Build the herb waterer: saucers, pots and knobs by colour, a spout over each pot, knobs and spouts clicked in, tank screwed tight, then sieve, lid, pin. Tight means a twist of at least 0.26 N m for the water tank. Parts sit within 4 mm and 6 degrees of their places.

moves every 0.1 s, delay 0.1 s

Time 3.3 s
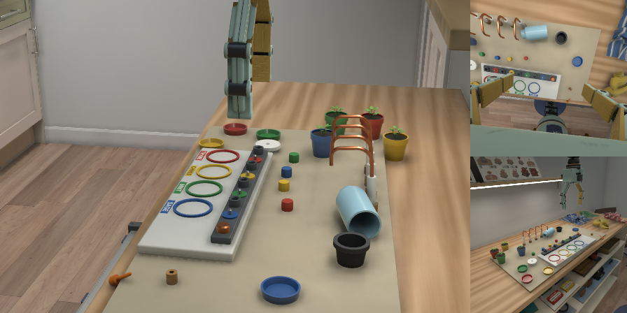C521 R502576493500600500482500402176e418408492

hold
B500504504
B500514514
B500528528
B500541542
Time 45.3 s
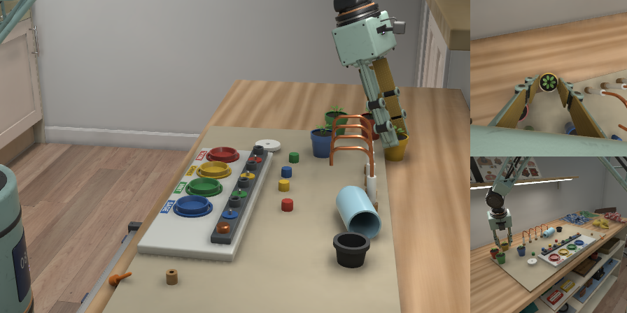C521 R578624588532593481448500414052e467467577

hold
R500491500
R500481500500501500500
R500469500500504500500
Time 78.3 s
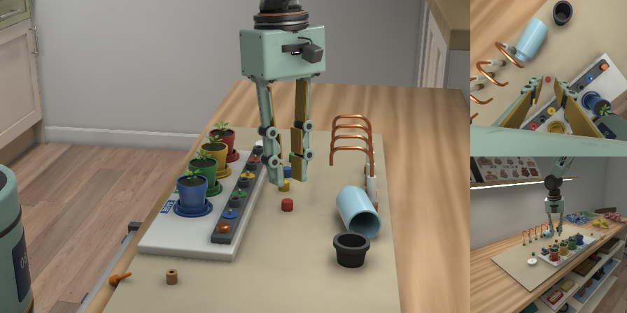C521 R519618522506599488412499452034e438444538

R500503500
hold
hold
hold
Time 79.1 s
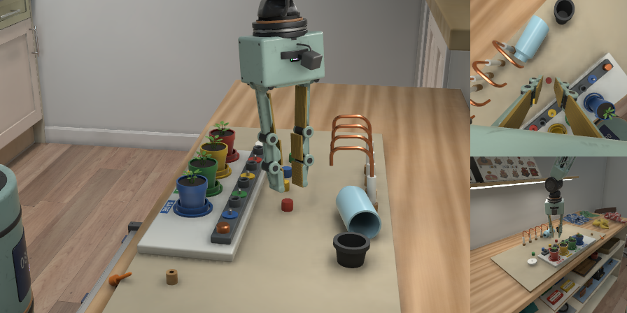C521 R518621522506599488412500452034e440445537

R500520500
R500516500
R500509500500500499477
R499504500
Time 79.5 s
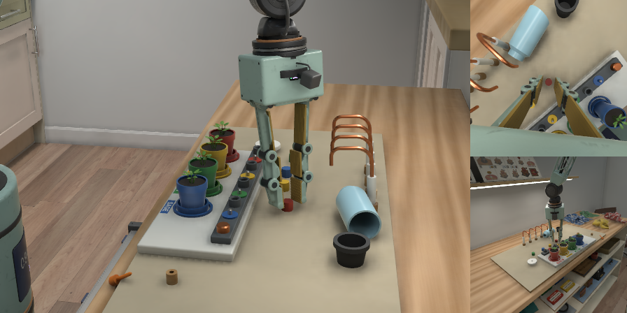C521 R518628522506599488412500452034e445448537

R499503500
hold
hold
hold
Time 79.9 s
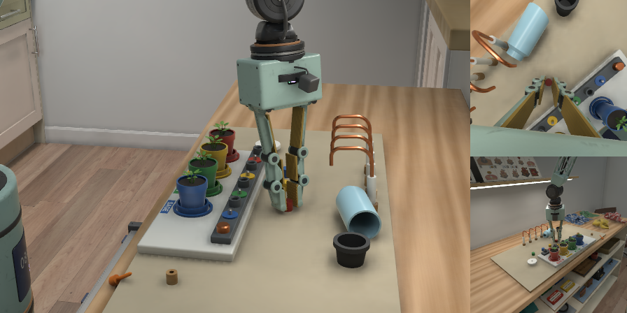C521 R518629522507599488412501452019e445448537

hold
hold
R500493502
R498485505
R494480516
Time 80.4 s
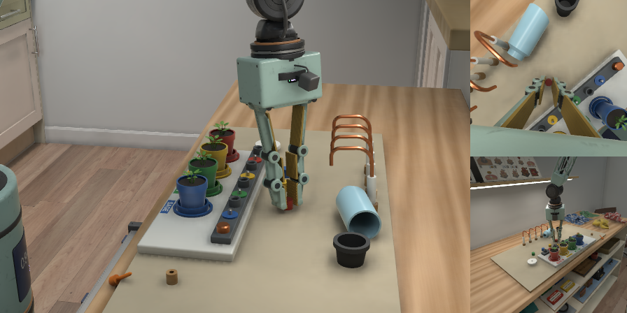C521 R518626523507599488412501452019e442446538

R490481528
R487483540
R485483546500500501500
R484484549
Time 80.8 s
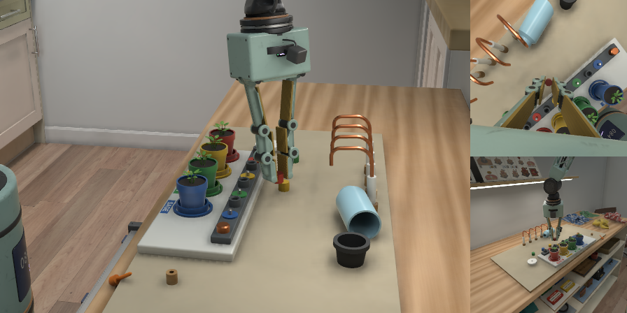C521 R513618537508599487412500452019e433442546

R483484548
R484486544
R487488538
R491496528
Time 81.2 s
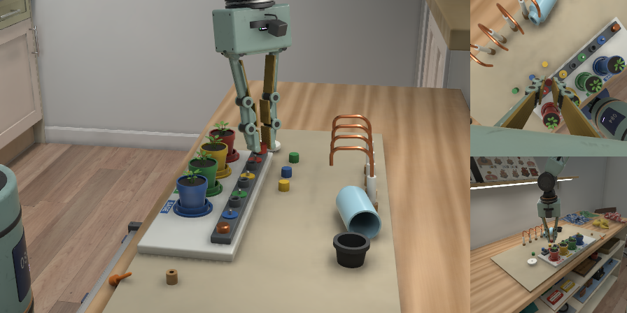C521 R507612556508599486412500452019e425438554

R494505518
R498511508
R500511502
R500508500
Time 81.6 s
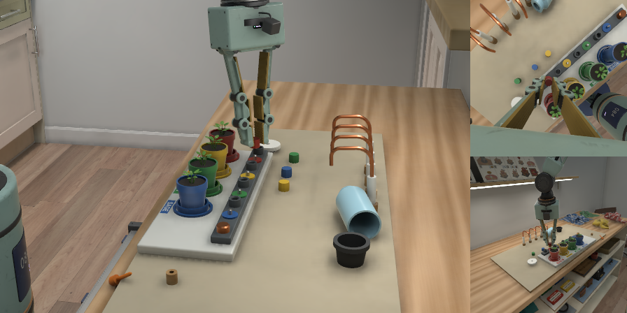C521 R505615560507599487412500452019e427439556

hold
R500500500
hold
hold
hold
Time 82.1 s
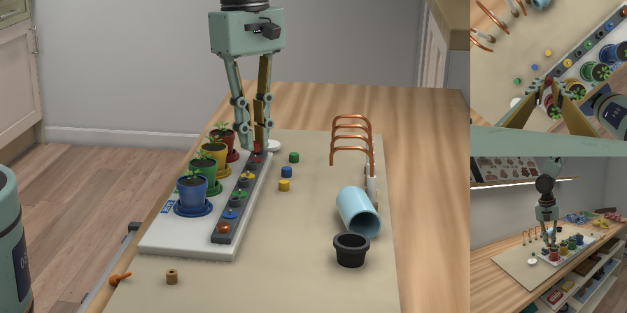C521 R505616560507599488412500452019e427439556

R501505500
R501511500
R502515500
R500514500
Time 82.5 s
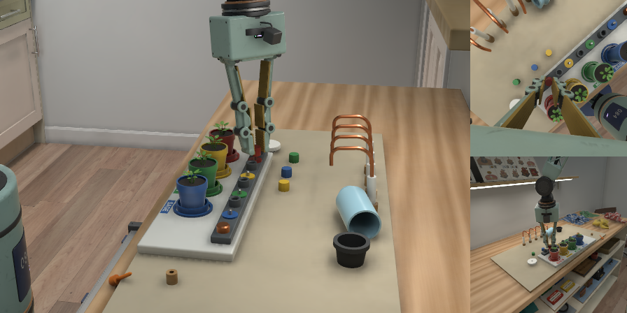C521 R505619560506599488412500452019e429440556

R500513500
R501513500
R501514500
R501515500
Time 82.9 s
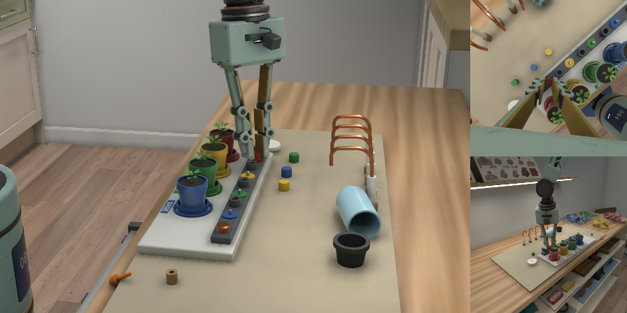C521 R505620560506599488412500452019e432441557

hold
hold
R501508500
R501502500500500500510
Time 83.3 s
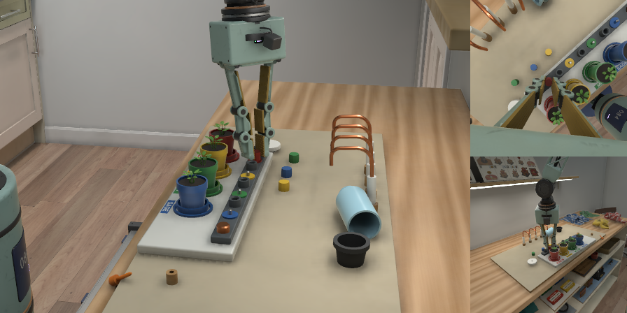C521 R505620560507599487412500452019e431441557

R501500500
hold
hold
R500499500
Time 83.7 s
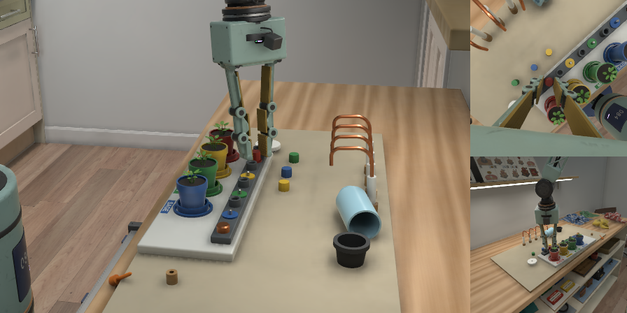C521 R506620560506599488412500452029e432441557

R500492500
R502484502500499500504
R508480507500496500500
R516482514500492500500
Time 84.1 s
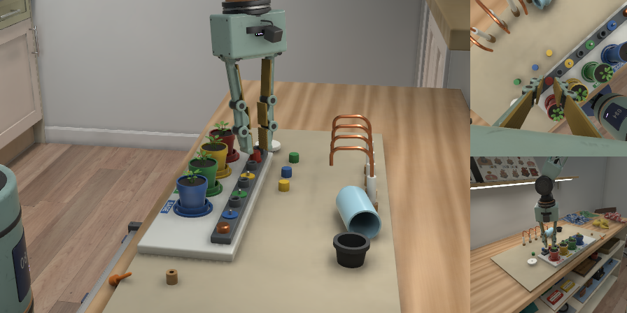C521 R507615561507599488413500450033e428440556

R525490522500487500500
R531498527500484500500
R533504527500484500500
R529505525501485500500
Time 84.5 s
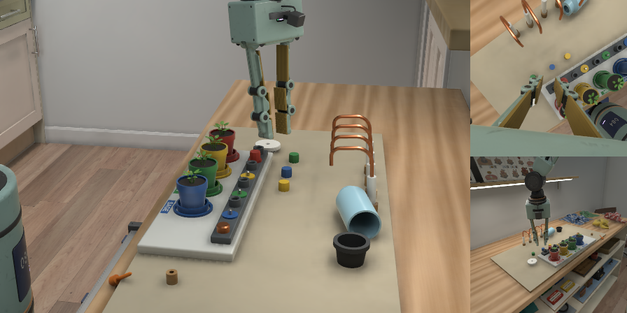C521 R517613570508599489424499435033e431441559

R522508519501489499500
R515513513501493499500
R507513507501496498500
R503511502
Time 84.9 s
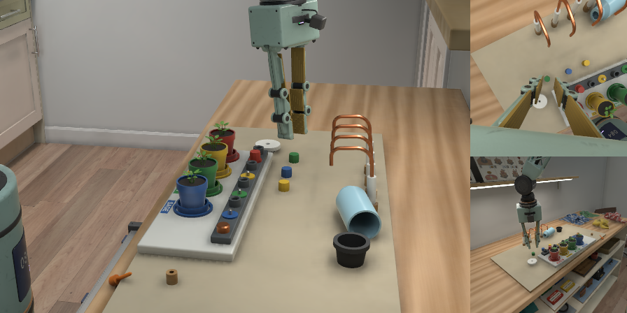C521 R525617577509599490434499425033e440446564

R500507500
hold
hold
R499500499
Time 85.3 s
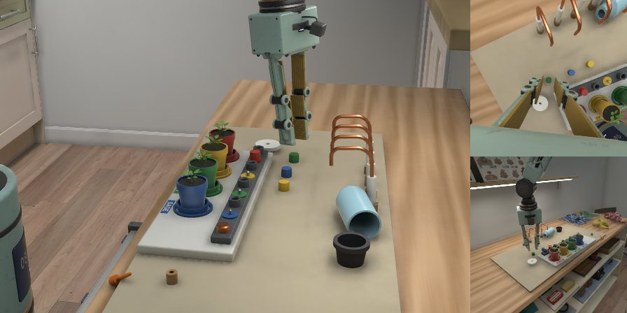C521 R525619577511599491434500425033e441447564

hold
hold
R500506500
R500512500
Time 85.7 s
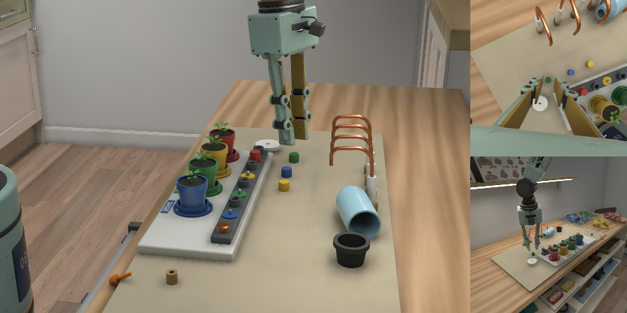C521 R525620577511599491434500425033e441447564

R501519500
R500520500
R500517499
R500510499500500500477
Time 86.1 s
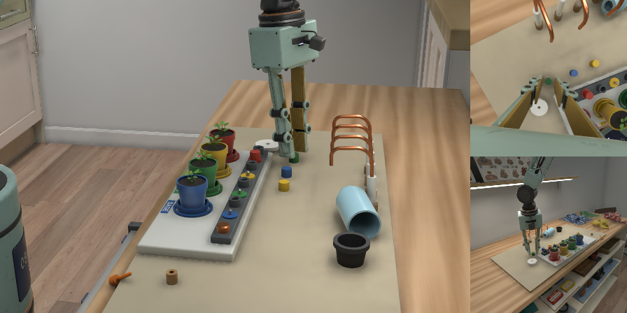C521 R525627577510599491434500425033e446450566

R500504500
R500503500
R500501500
hold
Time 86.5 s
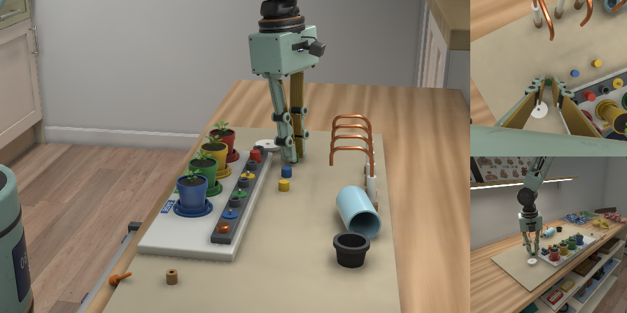C521 R525628577510599491434500425019e447451566

hold
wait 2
R500492499
R499483497
R494476488500502500500
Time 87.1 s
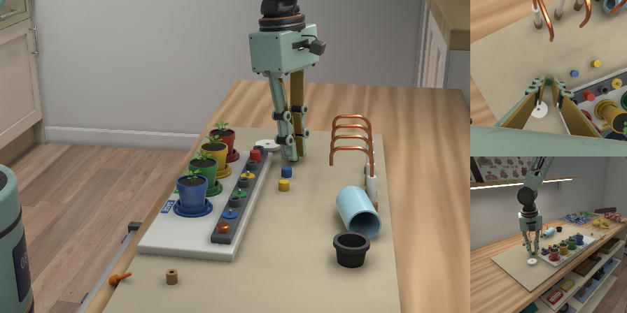C521 R525625576510599491434500425019e445449565

R489477478500504500500
R483482466500506500500
R479488457500508500500
R477492453499509501500
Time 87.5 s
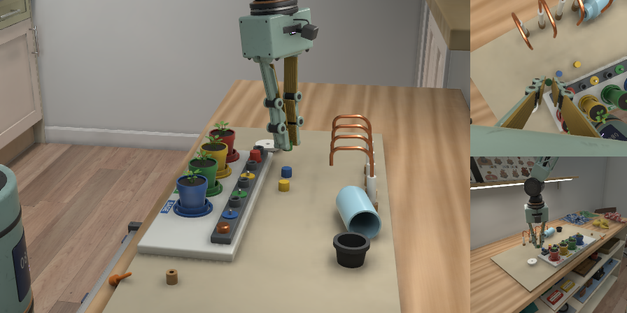C521 R519618564511599491428502430019e435443557

R476492452499509501500
R477492452498509501500
R476492452498509501500
R476492452498509502500
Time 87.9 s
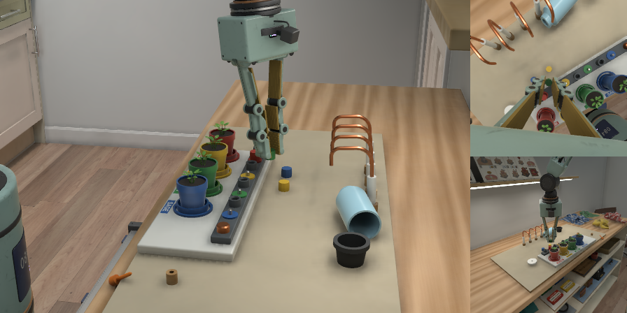C521 R509614544510599491420503440019e426438547

R476492453498508502500
R479493456498508501500
R481495461497507501500
R486501471497506501500
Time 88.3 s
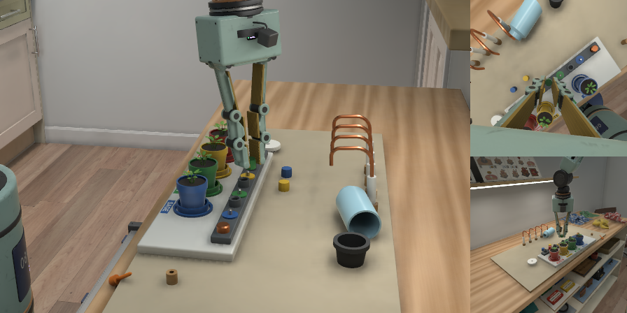C521 R500611526508599490414502449019e419435539

R491507481
R496511491498502501500
R499512497
R500508500
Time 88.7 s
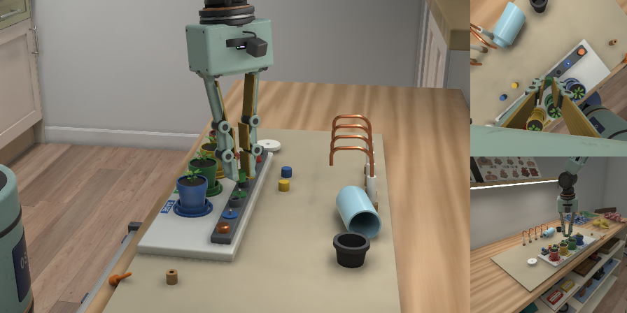C521 R498615521507599488412501452019e421436537

hold
R500501501
hold
hold
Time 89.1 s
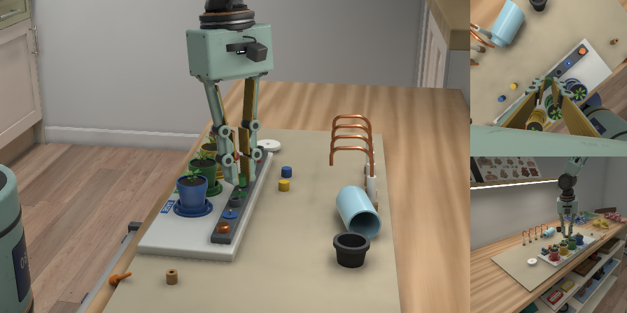C521 R498616521507599488412500452019e422437538

hold
R500505500
R500510500
R500514500
R500513500
